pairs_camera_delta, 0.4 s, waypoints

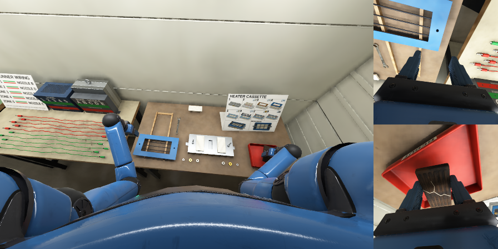R 553 219 842, 7 37 93, -92 -33 20, 60. L -354 61 804, 2 35 93, -100 -8 5, 62. Base. Camera 897, 0 -53 -85

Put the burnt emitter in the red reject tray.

R: position x=-1 y=+17 z=+28 rotation rx=+0.0 ry=+0.4 rz=+0.4 grip=-15 | L: position x=+0 y=+0 z=+1 | base forward=+0 left=+0 turn_left=+0.0
